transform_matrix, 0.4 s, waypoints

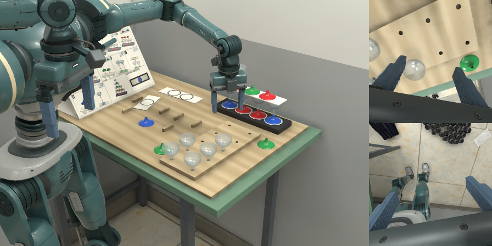R 319 -267 416, 0 0 -100, 0 -100 0, 110. L 437 380 153, 0 0 -100, 83 55 0, 77. Base. Camera 804 -887 807, -33 81 -48, 93 37 -1
right matrix: 1.000 0.000 0.001 0.319 0.000 -1.000 0.001 -0.267 0.001 -0.001 -1.000 0.416; gripper: 0.110
left matrix: -0.552 0.834 0.005 0.437 0.834 0.552 0.000 0.380 -0.002 0.004 -1.000 0.153; gripper: 0.077
base: 0.000 0.000 0.000

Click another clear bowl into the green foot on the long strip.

right matrix: 1.000 0.000 0.001 0.319 0.000 -1.000 0.001 -0.267 0.001 -0.001 -1.000 0.415
left matrix: -0.552 0.834 0.008 0.444 0.834 0.552 -0.003 0.317 -0.007 0.005 -1.000 0.112
